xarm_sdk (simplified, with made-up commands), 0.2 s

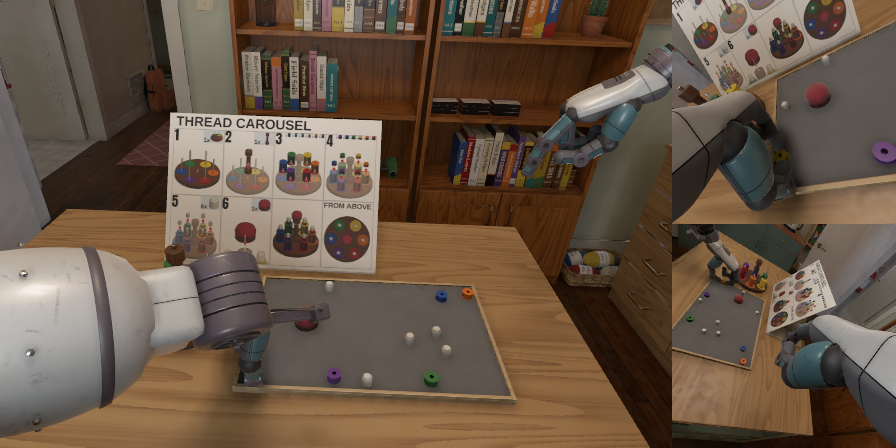R 802 -261 251, 0 0 -100, 39 92 0, 0, tips 44 96 117, 40 136 150, 8 50 80. L 664 268 9, 1 0 -100, -99 -16 -1, 5, tips 24 -38 133, 27 -74 136, 9 -54 83. Camera 181 204 530, 86 -10 -50, -10 -99 3
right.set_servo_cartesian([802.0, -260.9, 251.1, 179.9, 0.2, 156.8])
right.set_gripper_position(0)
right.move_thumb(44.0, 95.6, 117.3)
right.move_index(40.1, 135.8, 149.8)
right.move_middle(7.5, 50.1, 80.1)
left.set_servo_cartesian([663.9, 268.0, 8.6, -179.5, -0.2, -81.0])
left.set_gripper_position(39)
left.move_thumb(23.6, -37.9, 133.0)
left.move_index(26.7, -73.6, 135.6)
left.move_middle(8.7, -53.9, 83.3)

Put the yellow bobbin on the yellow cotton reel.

right.set_servo_cartesian([802.1, -260.8, 251.2, 179.9, 0.2, 156.8])
right.move_thumb(43.9, 95.6, 117.3)
right.move_index(40.4, 135.6, 149.4)
right.move_middle(7.5, 49.5, 80.4)
left.set_servo_cartesian([664.7, 268.7, 28.6, -179.5, -0.2, -80.5])
left.set_gripper_position(0)
left.move_thumb(24.4, -43.1, 131.5)
left.move_index(27.8, -69.3, 133.4)
left.move_middle(8.7, -53.9, 79.3)
